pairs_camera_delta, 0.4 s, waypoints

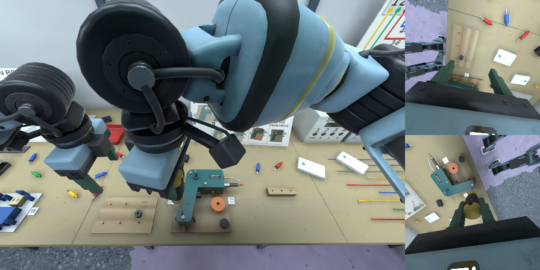R -50 84 268, 0 71 70, -23 68 -69, 31. L -235 88 367, 0 71 71, -1 -71 71, 80. Base. Head 0 45. Camera 500, 0 -71 -71

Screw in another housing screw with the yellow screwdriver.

R: position x=+0 y=+3 z=+3 rotation rx=+0.0 ry=+0.1 rz=+0.2 grip=-31 | L: position x=+0 y=+0 z=+0 | base forward=+0 left=+0 turn_left=+0.0 | head pan=+0.0 tilt=-0.1
